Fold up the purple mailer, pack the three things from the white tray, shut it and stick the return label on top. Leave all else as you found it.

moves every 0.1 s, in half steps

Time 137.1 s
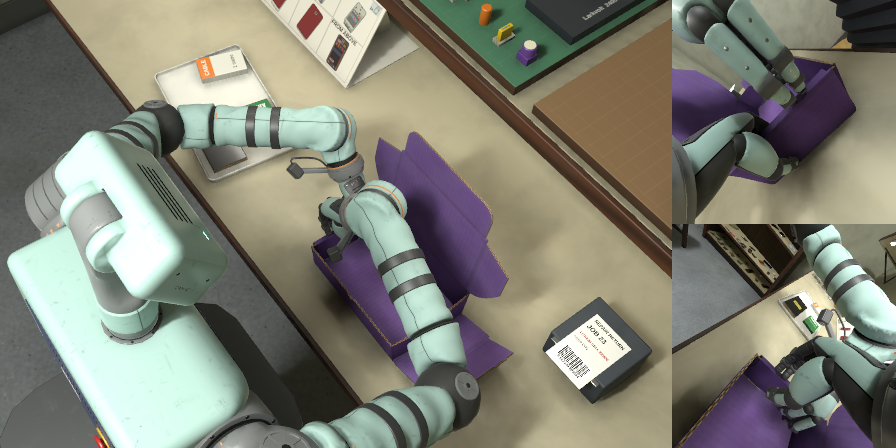C558 R503809430504600495445506583022t512523604i518557606m503558607e539775346 L514825443503600496440505580008t513469603i518449605m504448605e428781465

R502498494i500499499
R502502494m500498499
R502506494m500497499
R502508494m501496498
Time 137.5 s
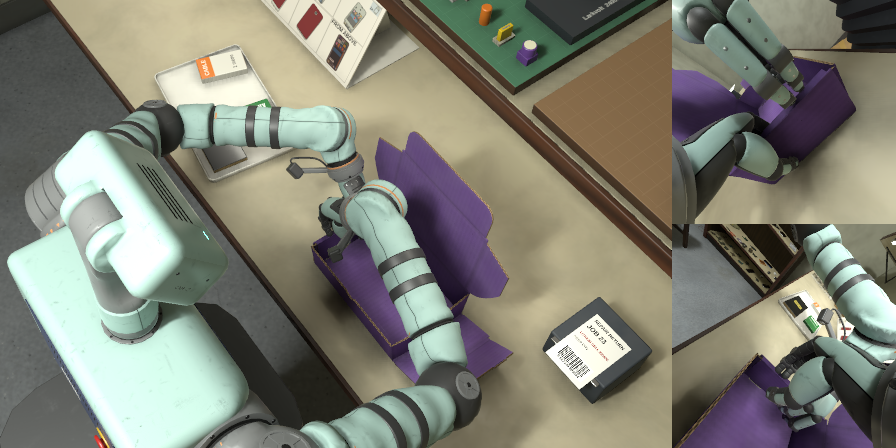C558 R503809430504600495445506583022t512523604i518556605m503559607e540774346 L513825443503600496440505580008t513469603i518449605m504448605e428781465

R503512492
R503516492m501495498
R504518491
R504522488m500495499
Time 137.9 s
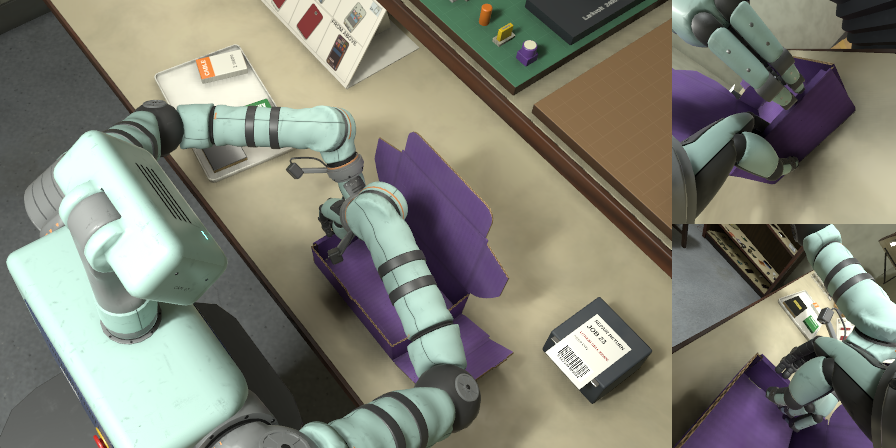C558 R503810430503600496445505583022t512523604i518556605m504558605e540775345 L513825443503600496440505580008t513469603i518449605m504448605e428781465

R506526487
R506528487m500494499
R506528487m500494500
R506530487m500493500
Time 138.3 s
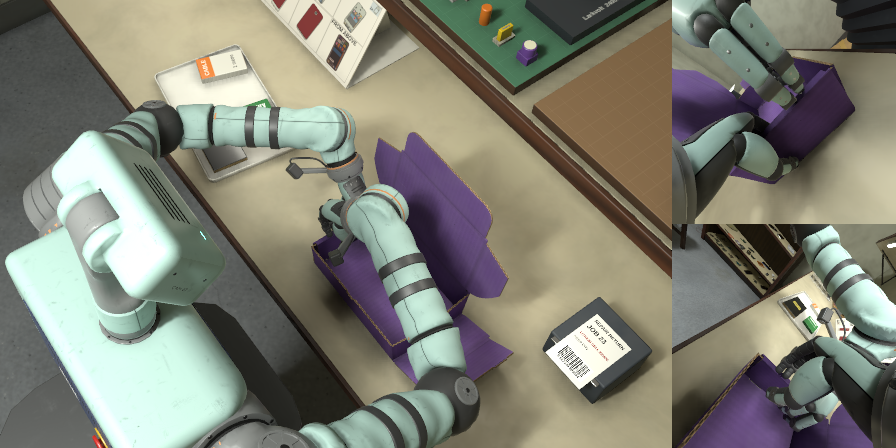C558 R503810430502600497445504583022t512523604i517556605m503558605e540776344 L513825443503600496440505580008t513469603i518449605m504448605e428781465

hold
hold
R504520491493498495500i501500501m501492500
R503512492
R501504496
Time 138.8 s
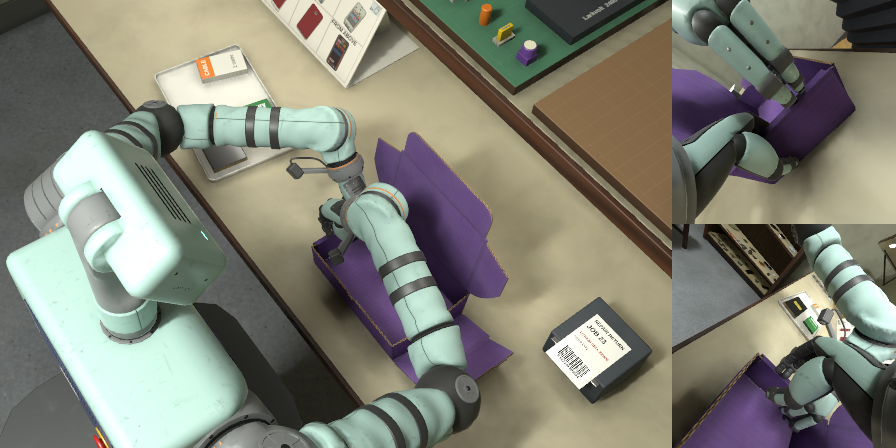C558 R504810430503600496444505583021t512523604i518556605m504558605e540775345 L513826443503600496440505580008t513469603i518449605m504448605e428781465

R498498496m500492499
R499494494
R499494494m499503500
Rm500505500
